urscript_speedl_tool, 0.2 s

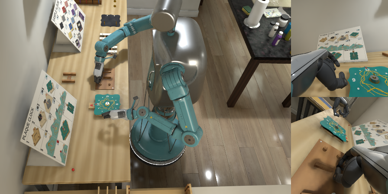R -187 1332 1133, -1 100 -1, -26 -1 -97, 2, tips 17 33 106, 18 58 107, 7 44 71. L -112 1272 839, -60 71 37, 78 41 47, 12, tips 18 -28 107, 18 -66 108, 6 -43 74. Base. Camera 1333, 7 79 61, 100 -8 0

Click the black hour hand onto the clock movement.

speedl(in_tool([0.000, 0.000, 0.000, 0.00, 0.00, 0.00]), a=5) # right
rq_move(255) # right
set_thumb([0.005, 0.009, -0.004]) # right
set_index([0.000, -0.010, -0.003]) # right
set_middle([0.000, 0.000, -0.005]) # right
speedl(in_tool([0.000, 0.000, 0.000, 0.00, 0.00, 0.00]), a=5) # left
rq_move(224) # left
set_thumb([0.000, 0.000, 0.000]) # left
set_index([0.000, 0.000, 0.000]) # left
set_middle([0.000, 0.000, 0.000]) # left
set_base([0.000, 0.000, 0.00])
